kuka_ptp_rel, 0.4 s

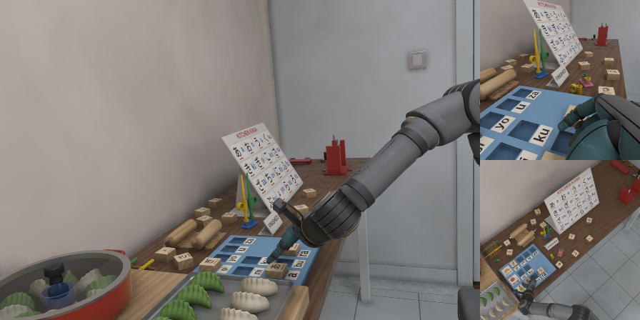R joints 4 16 36 111 105 -67 -3, 528 70 68, 72 0 -69, 0 -100 0, 39, tips 13 4 104, 13 75 106, 6 36 62. Torso joints 350. Base. Camera 285 793 404, 38 -91 -18, -92 -37 -10

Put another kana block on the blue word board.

PTP_REL {A1 2.21, A2 0.40, A3 2.54, A4 -0.03, A5 -0.57, A6 -0.66, A7 0.08}
SET_torso({t1 17.4})
